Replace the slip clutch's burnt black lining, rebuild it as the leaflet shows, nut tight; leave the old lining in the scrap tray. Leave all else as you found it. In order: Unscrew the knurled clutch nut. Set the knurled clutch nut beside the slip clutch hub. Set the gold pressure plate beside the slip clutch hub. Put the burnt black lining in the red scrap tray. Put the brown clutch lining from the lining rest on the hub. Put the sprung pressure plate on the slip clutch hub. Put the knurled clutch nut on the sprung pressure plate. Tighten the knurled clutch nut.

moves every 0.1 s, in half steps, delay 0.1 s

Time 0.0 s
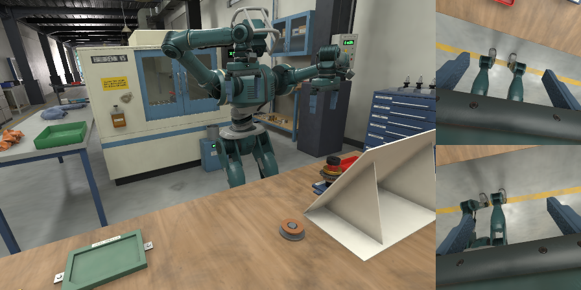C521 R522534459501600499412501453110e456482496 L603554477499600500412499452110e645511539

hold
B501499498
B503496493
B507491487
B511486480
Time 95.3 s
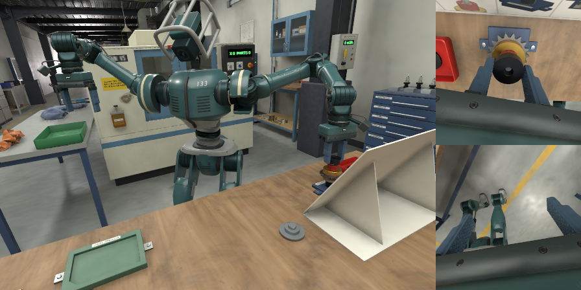C521 R379534443500600499404500529110e359482516 L592585423499600499402499482042e602510495

hold
hold
L500500500500500500500
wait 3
L501500502502482499515
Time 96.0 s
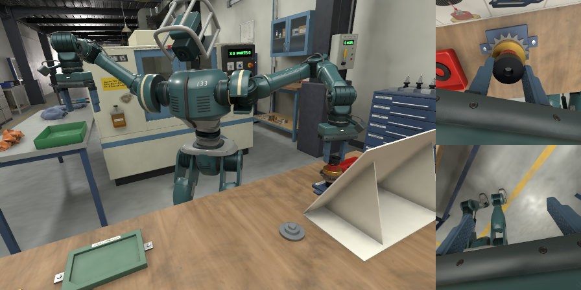C521 R379534443500600499404500529110e359482516 L592585423499600499400499494042e602510495

L500502503500460497512
L500502500500432497500
L500500500499408498500
L500500500499396498500
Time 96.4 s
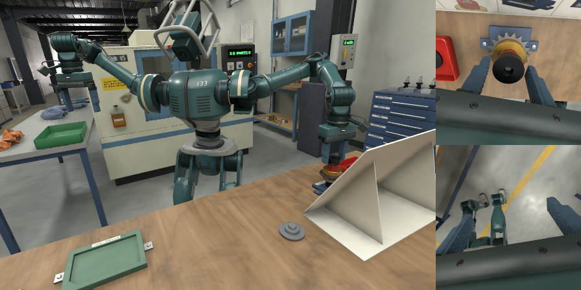C521 R379534443500600499404501529110e359482516 L592585423500600500409500458054e601508494

L500498500497394500500e498494497
L500500500497394500500
L502500499497396500500
L500500500497394500500
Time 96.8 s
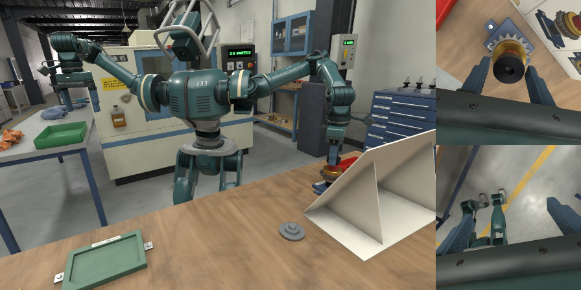C521 R379534443500600499404500529110e359482516 L592585423500600500455500410054e601507494

L500500500497394500500
L500500500498392501500
L500500500498394501500e497492495
L500500500499394498500
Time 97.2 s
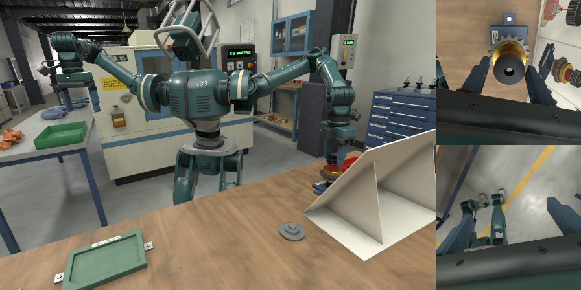C521 R379534443500600499404500529110e359482516 L592585423500600500531500405054e600504493

L500498500499394498500
L500498500499394498500
L500500500497394500500
L499502498497394500500e496490498
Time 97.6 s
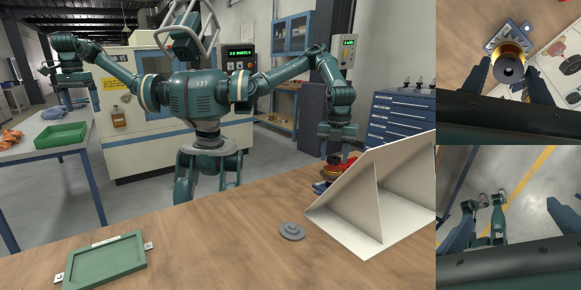C521 R379534443500600499404501529110e359482516 L592585423500600501589500455054e599501492

L499500498499394498500
L500500500499396498500
L500500500497396500500
L500500500497394500500
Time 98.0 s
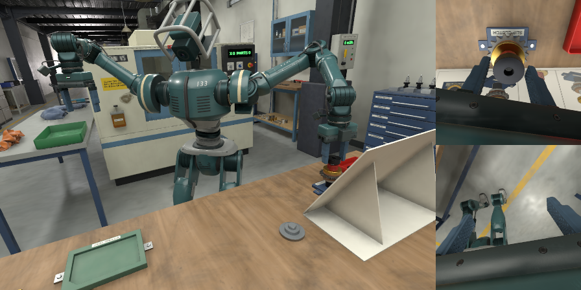C521 R379534443500600499404500529110e359482516 L592585423500600500592500539054e597497490

L500500500499392498500
L500500500499394498500
L500500500497394500500
L500498500497396500500e489482491
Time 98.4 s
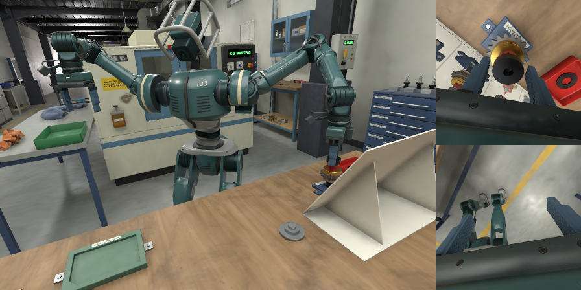C521 R379534443500600499404500529110e359482516 L592585423500600500538500593054e594492488

L500500500497394500500
L500500500499394498500
L499500498500396500500
L499500498498396501500
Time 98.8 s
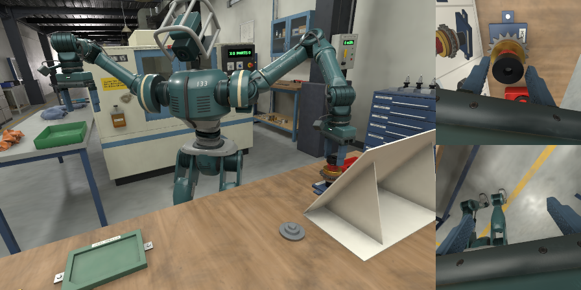C521 R379534443500600499404500529110e359482516 L592585423500600500462500593054e591487484

L500500500497394500500
L498500501499394498500e478474479
L498498501499400498500
L500500500498436501500
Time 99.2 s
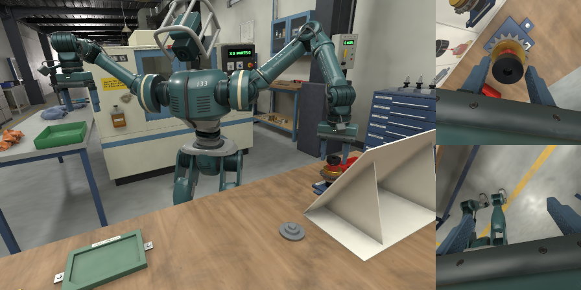C521 R379534443500600499404500529110e359482516 L592585423500600500408500539054e586481480

hold
L500500500500498500500
L500500500
hold
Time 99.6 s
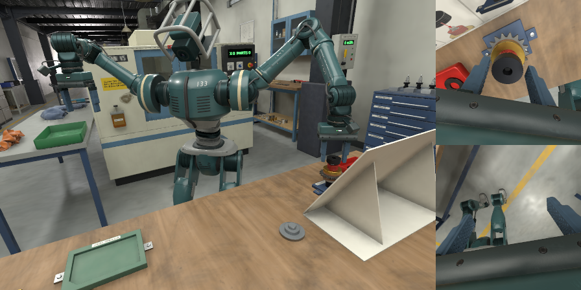C521 R379534443500600499404500529110e359482516 L592585423500600500402500522054e585481479

L500500500500500500476
hold
hold
hold
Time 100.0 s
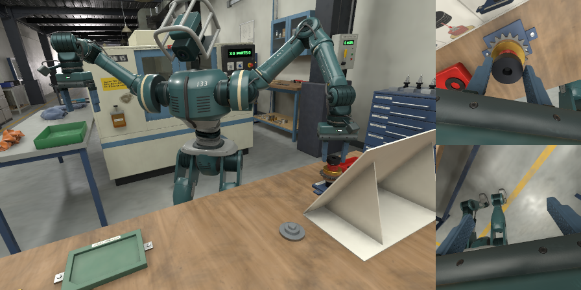C521 R379534443500600499404500529110e359482516 L593585423500600500402500522044e585481479

L498500501500508500500
L498500501501544502500
L498500501501584502500
L498500501503606500500
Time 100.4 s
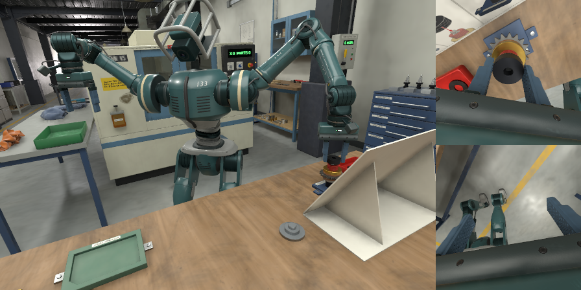C521 R379534443500600499404500529110e359482516 L592585423500600500409500542043e587483481

L498500501503610500500e527534525
L498500501503608500500
L498500501502610503500
L498502501504608502500
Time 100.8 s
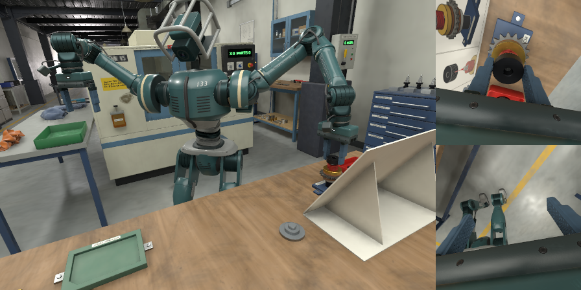C521 R379534443500600499404501529110e359482516 L592585423501600500457501590043e591488485

L500502500503608500500
L500502500503608500500
L500502500506610501500e517528510
L500502500504608499500
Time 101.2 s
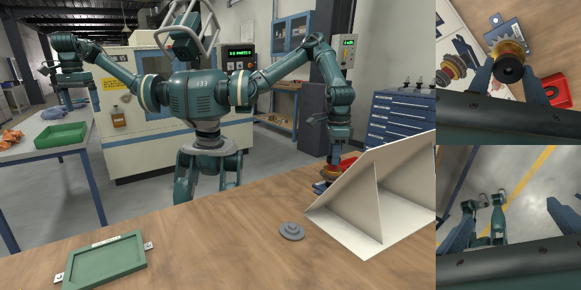C521 R379534443500600499404501529110e359482516 L592585423500600499544501590043e596494489

L500502500504608499500
L500502500504608499500
L500502500504610499500
L500502500503608500500e510522507
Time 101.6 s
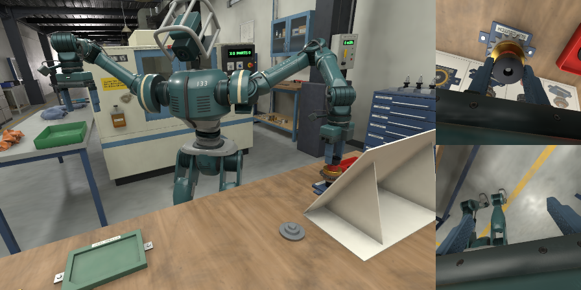C521 R379534443500600499404501529110e359482516 L592585423499600500595501532043e598498491

L500502500502610499500
L500502500502608499500
L500502500503610500500
L500502500503610500500
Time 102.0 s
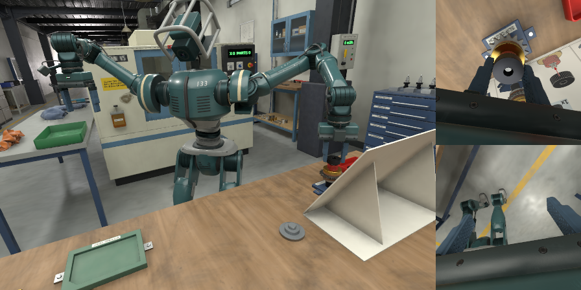C521 R379534443500600499404501529110e359482516 L592585423500600500589500454043e599502492

L500502500503610500500e508518504
L498502501503608500500
L498502501503608500500
L498502501503608500500
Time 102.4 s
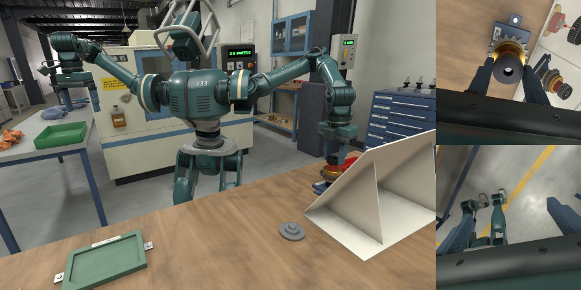C521 R379534443500600499404500529110e358482516 L592585423500600499529499404043e600505494

L498502501504610502500e506518501
L498502501506610501500
L498502501506608501500
L500502503504608499500
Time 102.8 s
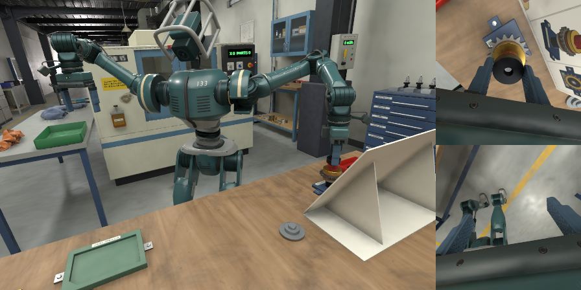C521 R379534443500600499404501529110e358482516 L592585423500600499460499408043e601507494

L500502503504608499500
L500502503504608499500e504516499
L500502503504602499500
L500502503504566499500
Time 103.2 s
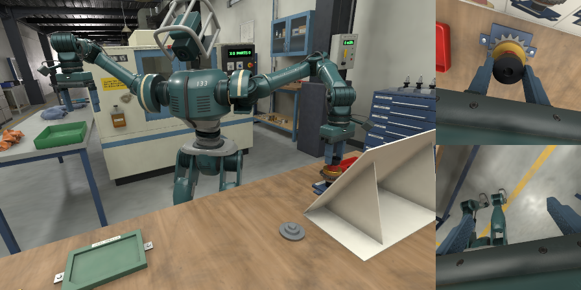C521 R379534443500600499404501529110e359482516 L592585423499600499407499464043e601509495

hold
hold
hold
L500502503502482499514
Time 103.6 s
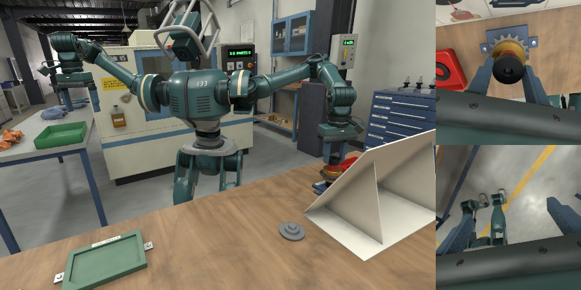C521 R379534443500600499404500529110e359482516 L592585423499600500400499493043e602510495

L500502503500460497511
L500500500500430497500
L502498499499408498500
L502498499497396500500e498494497
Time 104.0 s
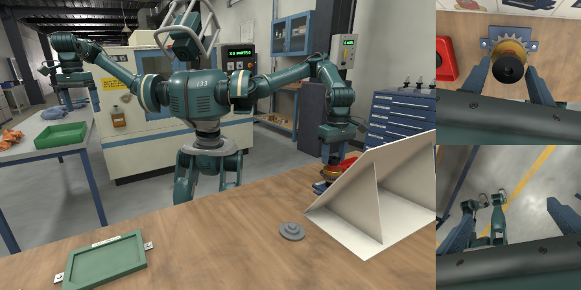C521 R379534443500600499404500529110e359482516 L592586423500600500410500457054e601509494

L502498499497396500500
L500500500497394500500
L500500500499394498500
L500500500499394498500
